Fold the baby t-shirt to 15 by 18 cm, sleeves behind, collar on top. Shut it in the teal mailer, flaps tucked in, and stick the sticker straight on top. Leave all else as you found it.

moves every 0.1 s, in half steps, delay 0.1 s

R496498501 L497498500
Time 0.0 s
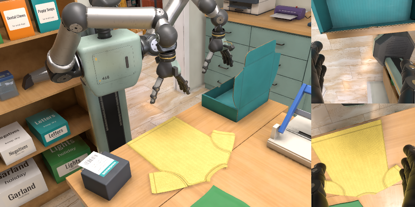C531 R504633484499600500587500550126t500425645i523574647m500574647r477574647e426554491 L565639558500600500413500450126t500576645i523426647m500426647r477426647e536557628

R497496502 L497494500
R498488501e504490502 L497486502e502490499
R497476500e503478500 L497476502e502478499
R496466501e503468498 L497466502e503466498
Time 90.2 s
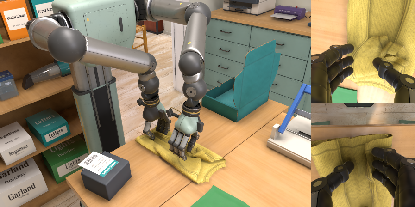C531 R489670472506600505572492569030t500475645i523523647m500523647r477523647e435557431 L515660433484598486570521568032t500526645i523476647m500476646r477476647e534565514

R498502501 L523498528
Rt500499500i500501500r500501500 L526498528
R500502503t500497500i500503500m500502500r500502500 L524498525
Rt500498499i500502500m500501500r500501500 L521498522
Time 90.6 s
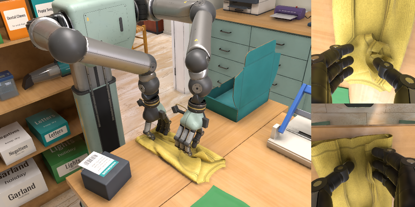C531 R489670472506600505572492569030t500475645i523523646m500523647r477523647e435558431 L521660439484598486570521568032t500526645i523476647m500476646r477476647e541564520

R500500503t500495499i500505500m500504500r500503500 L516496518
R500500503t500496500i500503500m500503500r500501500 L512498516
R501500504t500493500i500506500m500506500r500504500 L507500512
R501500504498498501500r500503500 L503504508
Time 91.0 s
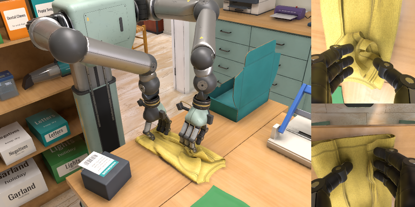C531 R489670472506600505572492569036t500472644i523526646m500526646r477525647e435558431 L524660442484598486570521568032t500526645i523476647m500476646r477476647e543564522

R501500504t500493500i500506500m500506500r500504500 L502508506
R504500505t500494500m500505500r500503500 L502510506
R504500505t500494500i500506500m500506500r500505500 L500512507
R502500506t500494500i500506500m500506500r500506499 L499512506
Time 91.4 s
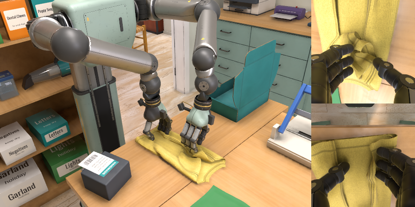C531 R490670473505600504571493570047t500467644i523531646m500531646r477529647e436558432 L525662443484598487570521569032t500526645i523476647m500476646r477476647e544565523

R502500506498502501500t500495500m500505500r500506499 L500510503
R502500506t500494501i500505501r500505500 L500508503
R502500506m500500501r500502501 L496508501
R501498504t500495501i500505501m500500501r500502501 L493506498
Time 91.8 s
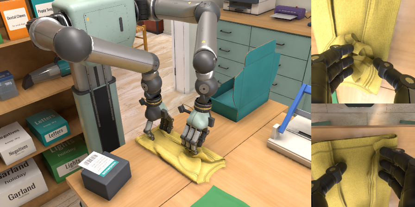C531 R491671474505600504572494570057t500462644i523536646m500537646r477535646e438558433 L525665444484598487570521568032t500526645i523476647m500476646r477476647e544567523

R501500504i500504500r500501500 L489504496
Rt500496500i500505500m500502500r500502500 L488502494
R500500503498500501500 L487502492
R500500503t500496500i500504500m500504500r500503500 L485502494
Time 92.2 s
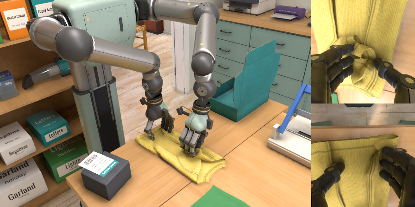C531 R491670474505600504572494569060t500459645i523539647m500537647r477536647e439558433 L524666442484598487570521569032t500526645i523476647m500476646r477476647e543568522

R501498504 L485500494
R500496503t500495500i500505500m500505499r500504500 L487498492
R500492503e501488502 L488498494
R498490501m500502500 L487498492
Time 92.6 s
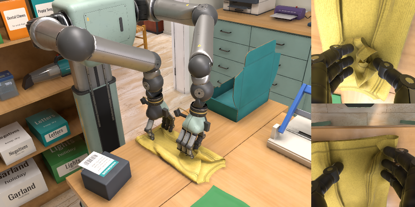C531 R491670475504600503572495570066t500456645i523542647m500540647r477539647e439558434 L521666440484598487570521569032t500526645i523476647m500476646r477476647e541569520

R498490501t500499500m500499500r500499500 L487498492
R498490501t500508499i500496499m500495500r500495499 L487498492
R500490500498500501500t500515498i500492499m500492499r500492499 L487498492
R500490500t500518497i500490499m500491499r500491499 L487498492
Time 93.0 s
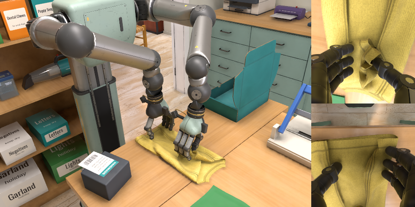C531 R491668475504600503572495570068t500455645i523544647m500541646r477539646e439556434 L519666438484598487570521569032t500526645i523476647m500476646r477476647e539569518

R500490503t500497501i500500501m500503501r500505501 L487498492
R498490504t500494501i500500501m500503501r500505501 L488498494
R498490501498500501500t500490502i500505501m500507501r500508501 L487498492
R498490501t500494500m500504500 L487498492
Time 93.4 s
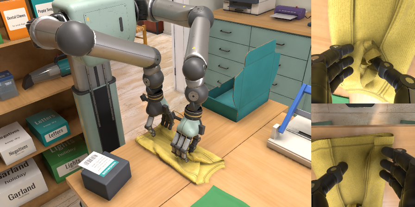C531 R492667475504600502572496570058t500462645i523539647m500538647r477538647e440554435 L516666436484598487570521569032t500526645i523476647m500476646r477476647e537569516

R500490503t500496500i500503500r500503500 L487498492
R500490503498500501500t500498500i500501500m500501500 L487498492
R500490500t500498500i500501500m500501500r500502500 L487498492
R500490500m500501500 L487498492
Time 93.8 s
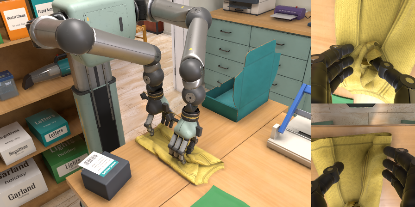C531 R492664475503600501572497570067t500457645i523542647m500541647r477542647e440553436 L513666434484598487570521568032t500526645i523476647m500476646r477476647e534570513

R498490501 L487498492
R497490502500500503500i500501500m500501500 L487498492
R498488501t500499500m500501500 L487498492
R500488503 L487498492
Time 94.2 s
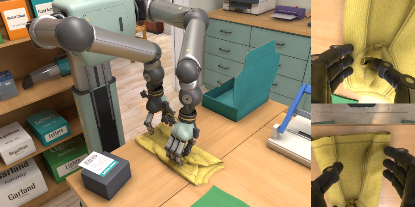C531 R491663475502600501572498570068t500456645i523542647m500542647r477543647e440552436 L511666432484598487570521569032t500526645i523476647m500476646r477476647e532570512

R500488503 L487498492
R498488501498500501500t500499500i500501500m500501500r500501500 L486498491
R500488500 L484500492
R500488503 L485500494e480498487
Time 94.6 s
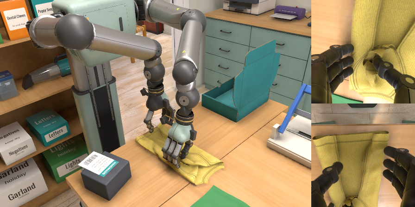C531 R492660475501600501572499570069t500456645i523543647m500543647r477543647e440550436 L508666429484598487570521569032t500526645i523476647m500476646r477476647e529570509

R500488503498500501500 L487498492
R498490501 L488496491
R500494503
hold
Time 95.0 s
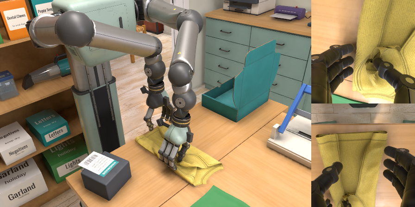C531 R492658475500600500572500570070t500455645i523543647m500543647r477543647e440549437 L505666427484598487570521568032t500526645i523476647m500476646r477476647e525570507

L500498503
R498498501
R498498501
hold
hold
R498498501
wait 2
R496496498500498500500 L500494503
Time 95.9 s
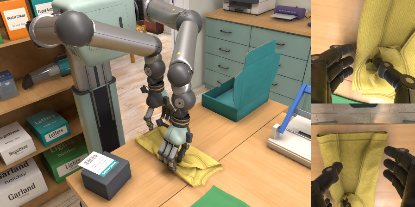C531 R492658474500600500572500570070t500455645i523543647m500543647r477543647e440548437 L505666427484598487570521569032t500526645i523476647m500476646r477476647e525570507

R491494494500496500500t500501500r500499500 L498490504
R488492491500494500500 L498488504
R487490490500494500500i500499500m500499500 L500486503
R489490488500494500500t500504500i500498500m500498500r500499500 L500484503500500497500
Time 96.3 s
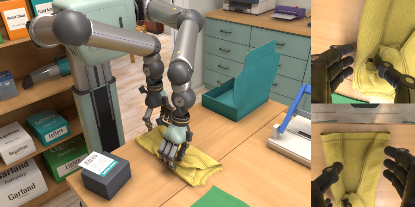C531 R490657473500600500570500572070t500455645i523543647m500543647r477543647e438548436 L505665427484598487570521569032t500526645i523476647m500476646r477476647e525569507

R488490487500494500500t500501500i500499500m500499500 L500484503i500499500m500499500r500499500
R486490485500494500500t500503500i500499500m500499500r500499500 L500482503
R486488485500492500500t500507499i500496499m500496499r500496499 L501482504
R487488482500490500500t500501500i500498500m500498500r500498500 L502484506
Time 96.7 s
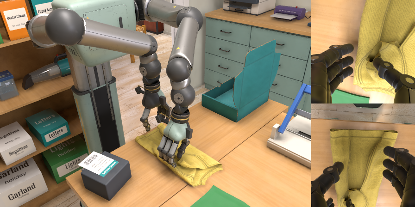C531 R488655470500600500566500575067t500457645i523542647m500542647r477542647e434546434 L505661427485598487570520569033t500526645i523475647m500476647r477475647e526567507

R487488480498490501500t500505500i500497500m500497500r500497500 L502484506
R487490480498490501500t500499500i500499500m500499500e485486496 L504484505500504497500
R489490478500490500500t500501500i500498500m500498500 L505488506500508497500
R491490474500488500500r500498500 L509490508500514497500
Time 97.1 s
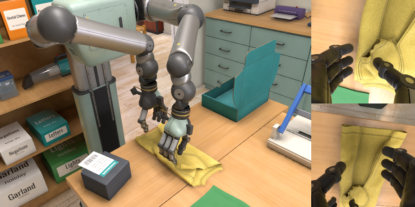C531 R485653465500600500560500580060t500461645i523539647m500539646r477539647e430543432 L506658428486598487571519568033t500526645i523475647m500475647r477475647e526565508

R490492473502484499500t500502500 L516490511499522496500
R492492469500480497500r500499500 L522490513499526496500
R494494465500476497500t500507500i500497500m500497500r500497500 L530490517499526496500
R496494461502474496500t500502500r500497500 L537490520499526496500
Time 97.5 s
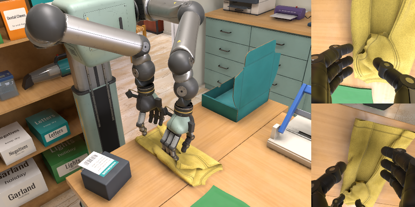C531 R483651458501600501550499586058t500462645i523538647m500538646r477538647e425541430 L509656429487598489581517556033t500526645i523475647m500475647r477475647e527562509

R498492457502474496500t500503500i500498500m500498500r500498500 L540490520498528497500
R500492453501474494500t500508498i500495499m500495499r500495499 L543490521496528495500
R501494452501472494500t500503500i500497500m500497500r500497500 L545492524498528494500
R505494449500472497500i500499500m500499500r500499500e488496497 L545492524499530496500
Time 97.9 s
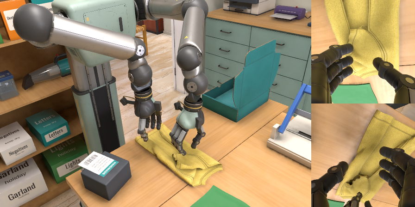C531 R483650448504600503532496595051t500466645i523535646m500535646r477535647e418541427 L518655433488599490591515538033t500526645i523475647m500475647r477475647e531559512

R506494451500472497500t500504500i500497500m500498500r500497500e492494499 L546492521499530496500
R510494453501472494500t500500501i500499500m500499500r500499500e494496499 L544494519498530494500
R511496457501472494500t500502500i500496500m500496500r500495500e496502498 L539494516498530494500
R513496460501472494500i500499500m500500501r500499500e502514496 L532496513499530496500
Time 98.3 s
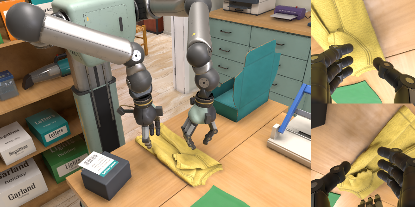C531 R484649437506600505511494599045t500470645i523532646m500532646r477532647e415539427 L528653437490599492598512516033t500526645i523475647m500475647r477475647e534555515

R514498465500474497500t500505499i500498500m500498500r500498500e506522495 L524496509499530496500
R517500470499476498500t500501500m500499500r500499500e514516499 L515496504498530494500
R521502474499478498500i500500501m500499500r500499500 L507498500498528497500
R521502474498478497500t500504500i500498500m500497500r500497500 L503500498498526497500
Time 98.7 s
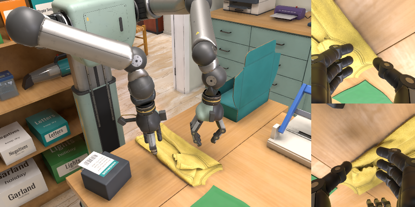C531 R488649429508599507491494599041t500472644i523530646m500531647r477530647e415542426 L534653438492599493599508493033t500526645i523475647m500475647r477475647e534553515

R520504477496480498500t500500501i500499500m500499500r500499500e525514504 L503502498498526497500
R522504479497480500500 L502500496497526500500
R524506482499480498500t500498500i500497500m500498500r500499500 L502502496497526500500e489514488
R525508484499482498500e530520507 L502504496498524497500
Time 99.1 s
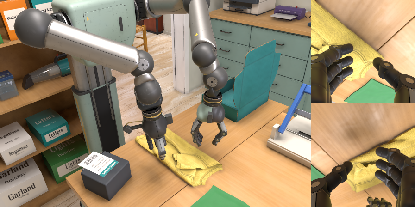C531 R493651423508599507475495597039t500472645i523529647m500529647r477528647e420544427 L535653437492599493596506473033t500526645i523475647m500475647r477475647e532552514

R524508485496482498500t500500499i500498500e528528504 L502504496498524497500e489520488
R525508486496482498500t500501500i500499500m500498500r500499500e529526506 L499502496499524498500
R523508488499482498500i500499500r500499500e533516510 L499504496497522500500
R526508491499484498500t500502500 L501506494497522500500
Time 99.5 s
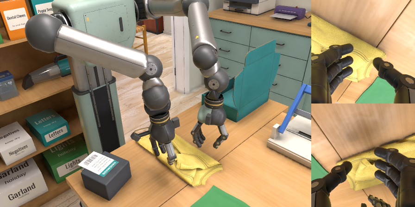C531 R498653419508599507461497592038t500472645i523527647m500527647r477527646e425548428 L535655435492599493589504455033t500526645i523475647m500475647r477475647e531555512

R527510492497484500500t500500501r500499500 L501506494499520498500e486524485
R526510495499484498500t500499500e534526512 L499506496499520498500
R524510495499486498500t500500501i500499500m500499500r500499500e530530510 L498506497499518498500
R522510496499488498500t500501500e528524511 L496504495499518498500
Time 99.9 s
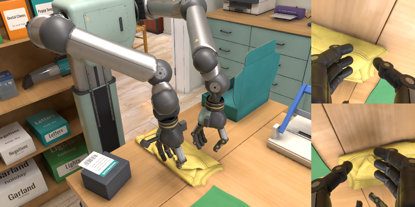C531 R505655417508599507449498586036t500473645i523526647m500526646r477526646e432551431 L536656434491599493581503441033t500526645i523475647m500475647r477475647e529557510

R523508498499488498500t500501500 L496504495497516500500
R522506499497488500500 L498504497497514500500e490522490
R520508500497488500500 L498504497499514498500
R520508500499490498500 L496506498499514498500
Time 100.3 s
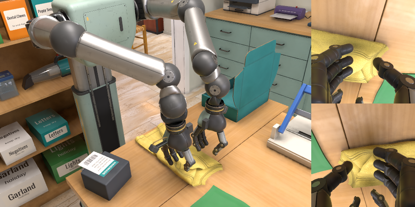C531 R510658415508599507442499581035t500473645i523525647m500525646r477526646e437554433 L535657432491599493573501432033t500526645i523475647m500475647r477475647e527559509

R516506501499492498500 L496504498499512498500
R513504500499494498500e522526513 L496502498499510498500
R512504503499494498500e517526510 L496502498499508498500
hold
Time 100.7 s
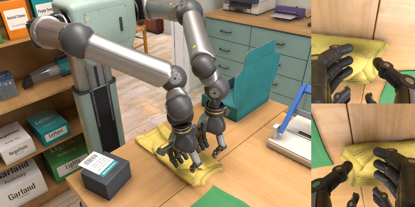C531 R514660415508599507436500577035t500473645i523525647m500525646r477526646e442557436 L535659430492599493566500425033t500526645i523475647m500475647r477475647e525560507

R501498502
hold
hold
hold
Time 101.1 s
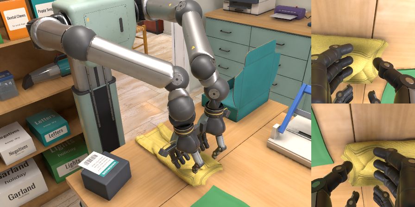C531 R515660415508599507435500576035t500473645i523525647m500525646r477526646e442558436 L535659430492599493565500424033t500526645i523475647m500475647r477475647e524561507

hold
hold
R496500505 L499500506
hold
R497498502
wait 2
R498500501 L498500504
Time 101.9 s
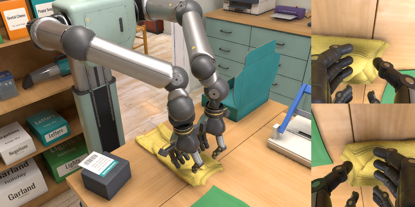C531 R515660415508599507435500576035t500473645i523525647m500525646r477526646e442558436 L535659430492599493565500424033t500526645i523475647m500475647r477475647e525561507

R500504503501500502500 L500504503501500502500
R500508503 L500508503
R501508502501500502500 L498508501501500502500
R500504503
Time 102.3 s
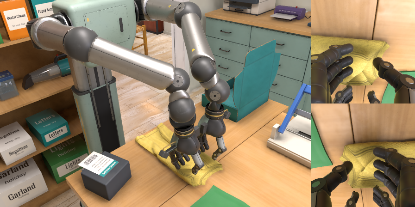C531 R515662415508599508435499576035t500473645i523525647m500525646r477526646e443559437 L535661430491599494565501424033t500526645i523475647m500475647r477475647e524563507

L498500504
R497500502 L499500506t500501500e492500496
R498504501501500502500 L499506506501500502500e487510492
R500510500 L498510501
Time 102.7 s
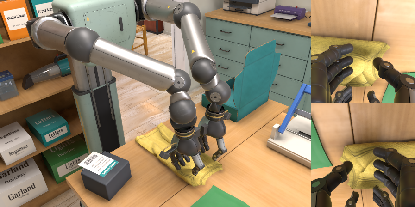C531 R515662415507599508435498576035t500473645i523525647m500525646r477526646e444560437 L535661430491599494565502424033t500526645i523475647m500475647r477475647e523563506

R501514502502500503500 L498516501504500502500
R500514500502500503500 L500512500
R500514500 L498514501501500502500
R500510500501500502500e521534522 L500510503501500502500
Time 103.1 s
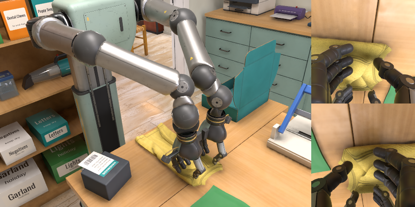C531 R515666414505599510435496576035t500473645i523525647m500525646r477526646e448563440 L535665429489599497565504424034t500527645i523475647m500475647r477475647e519567504

R500506503e522538519 L498506504
Re515530514
Re512528513
Re516530515
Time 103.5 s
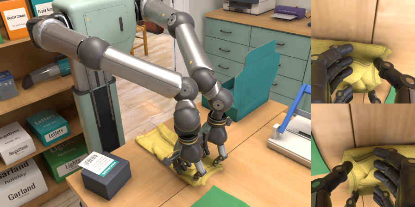C531 R516667414504599510435495576035t500473645i523525647m500525646r477526646e450569442 L535667429489599497564505424034t500527645i523475647m500475647r477475647e517570503

R494504505501500502500 L499502506
R495508504e527530530 L498506504503500500500
R498508504501500502500e531528534 L498506504
R498504504e527522532 L495504504501500502500e480532493
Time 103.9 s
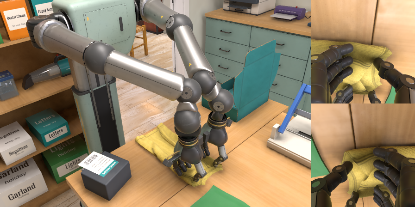C531 R516669414504599511435494576035t500473645i523525647m500525646r477526646e452574445 L535668429488599499564507424034t500527645i523475647m500475647r477475647e515572502

R496500505e518514521 Le488528494
Re510510510
hold
hold
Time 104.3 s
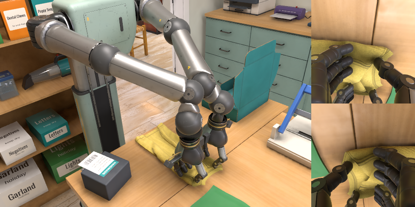C531 R517669413503599512435493576035t500473645i523525647m500525646r477526646e456576448 L535668428488599499564507424034t500527645i523475647m500475647r477475647e513575501

hold
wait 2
L500498507e492516499
Le490518497
hold
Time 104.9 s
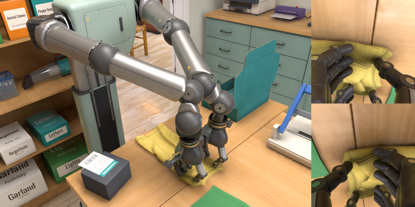C531 R517669413503599512435493576035t500473645i523525647m500525646r477526646e455576448 L536668428488599499564507424034t500527645i523475647m500475647r477475647e513576501

hold
hold
L496498508
R495502506 L496502508
R493504508 L495502506
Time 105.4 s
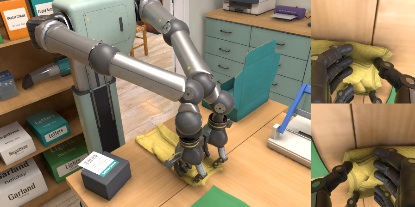C531 R517669413503599511435493576035t500473645i523525647m500525646r477526646e455576448 L535668429488599499564507424034t500527645i523475647m500475647r477475647e512576501

R493506508 L495504506
R494504505 L495504506
R495504506
L496502508
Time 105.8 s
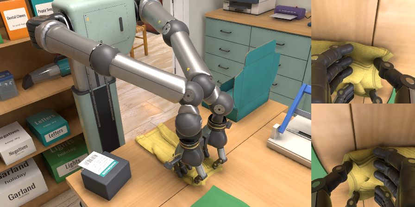C531 R517671414503599512435493576035t500473645i523525647m500525646r477525646e456577449 L535669428488599499565507424034t500527645i523475646m500475647r477475647e512577501

R495502506
Lt500500499
Li500499500
hold
hold
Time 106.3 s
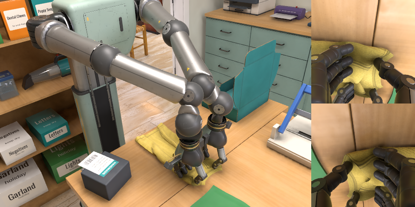C531 R517671414503599511435493576035t500473645i523525646m500525646r477525646e456578449 L535669429488599499565507424034t500527645i523476646m500475647r477475647e512577501

R492500506498502501500 L498502507499500498500i500498501
R492502506497502500500t500500499i500501500 L496502508496498495500
R493504508496500498500
L495504506499500498500t500501501
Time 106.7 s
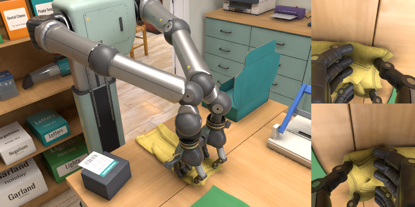C531 R516671414503599510436494576034t500473645i523525646m500525646r477525646e455577448 L535669429490599497565505424034t500527644i523476646m500475646r477475647e513576501

Rt500502500i500500501m500499500r500499500 Li500499501r500501500
Rt500508498i500497500m500496499r500496499 L496504508t500494499i500502500m500503499r500504499
R493504508t500514496i500494499m500494498r500494498 L496504508t500488496i500505499m500506498r500507498
R493504508t500515495i500493498m500492498r500492498 L496504508t500484495i500507499m500509498r500509498
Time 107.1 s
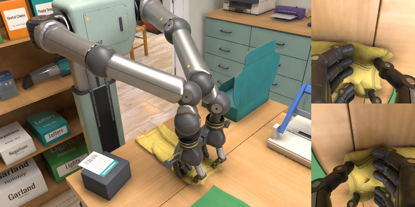C531 R516671414503600509436495576028t500477644i523523646m500523646r477523646e453577446 L535670429490600498565504424030t500525644i523478646m500477646r477477646e514575502

R495504506t500512497i500493499m500493499r500493499 L496502508t500487496i500507499r500508498
R494504505m500494499r500494499 L496502508t500491497i500506499m500506499r500506499
R494502505t500505499i500495500m500495500r500495500 Lt500493498i500506499m500505499r500505499
R495502506t500504500i500496500m500496500r500496500 L496502505t500496500i500504500m500504500
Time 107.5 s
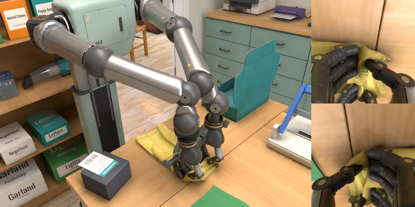C531 R515672415503600509436495576008t500490640i523516644m500515644r477515644e452577444 L534670430490600498565505424008t500511640i523485644m500485644r477486644e515574502

R495504506t500504500i500496500m500496500r500496500 L495504506t500496500i500504501m500504500r500504500
R495504506t500502501i500497501 L496502508t500498500
R494504505t500502500m500497500 L496502508t500496500i500503501m500504500r500503500
R494504505t500500501m500498501r500499501 L496504508t500498500
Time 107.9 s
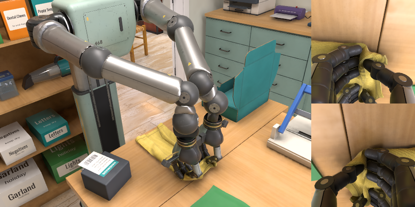C531 R515672416503600509436495576001t500493641i523511644m500512644r477511644e450576443 L533670431491600497565504424003t500509640i523489644m500487645r477490644e517573503

R495504506i500499501r500499501 Lt500496499i500502500m500505499r500503500
R495504506 L496506508
R493504508t500505498i500497500m500497499r500497499 L496504508t500494498i500503501m500506499r500503500
R493504508 L496504508t500493498i500502501
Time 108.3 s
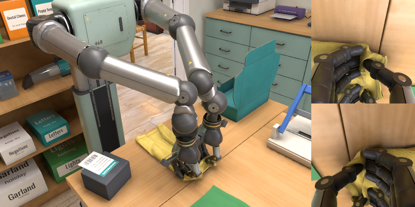C531 R514672416503600509436495576000t500492642i523509644m500510645r477509645e449576441 L533670431491600497565504424002t500508641i523492643m500489645r477492644e518572503

R493504508t500507497i500498500m500496499r500497499 L496504508t500493497i500502500m500506498r500503499
Rt500508497i500498500m500495499r500497500 L494504509t500492497i500502500m500507498r500503499
R495504506 Li500502500r500503499
R493504508m500494499 L496504508
